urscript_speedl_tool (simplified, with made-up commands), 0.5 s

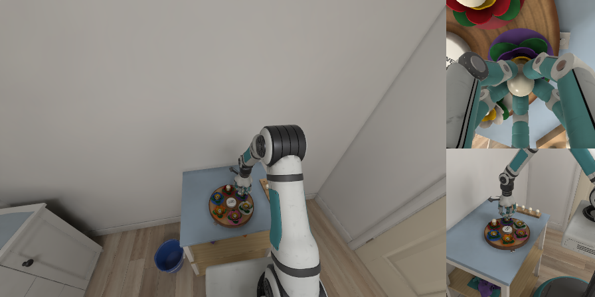R 121 796 561, 0 100 0, 99 1 -13, 23, tips 0 -18 146, 17 -6 146, 12 15 147, -12 16 146, -18 -7 146. Base. Camera 873, 0 63 77, 100 0 0

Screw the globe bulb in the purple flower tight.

speedl(in_tool([0.001, 0.000, 0.001, 0.00, 0.01, 1.94]), a=5)
rq_move(243)
set_thumb([0.000, 0.000, 0.000])
set_index([0.000, 0.000, 0.000])
set_middle([-0.002, 0.002, 0.000])
set_ring([0.000, 0.000, 0.000])
set_little([0.000, 0.000, 0.000])
set_base([0.000, 0.000, 0.000])
